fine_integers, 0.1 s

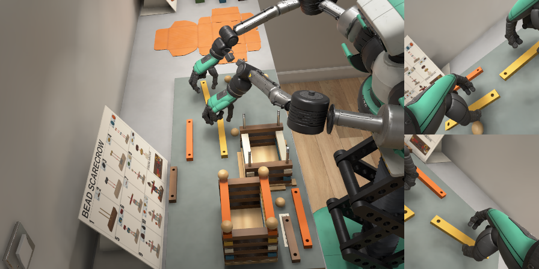R 601 -370 904, 0 1 -100, 99 14 0, 44, tips 15 17 124, 24 76 125, 7 76 125, -10 40 66, -21 39 59. L 557 -173 905, 0 -2 -100, -100 0 0, 44, tips 15 -18 125, 24 -76 125, 6 -76 125, -10 -41 66, -21 -39 60. Base. Camera 553 983 1886, 5 -74 -67, -100 2 -10
60130,-36994,90353,-20515,-23739,-129,4397,1496,1711,12400,2384,7623,12524,652,7592,12510,-972,4018,6568,-2121,3874,5943,55657,-17324,90509,22144,-22082,179,4368,1516,-1771,12460,2406,-7636,12510,620,-7642,12542,-1016,-4054,6618,-2140,-3888,5962,0,0,0

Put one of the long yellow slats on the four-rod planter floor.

60110,-37004,90352,-20509,-23743,-138,4352,1505,1691,12382,2381,7628,12522,649,7598,12506,-975,4016,6549,-2089,3856,5898,55682,-17340,89766,22142,-22086,181,3762,1516,-2271,12460,2406,-7136,12510,620,-7142,12542,-1022,-4047,6549,-2094,-3855,5945,-3,9,1
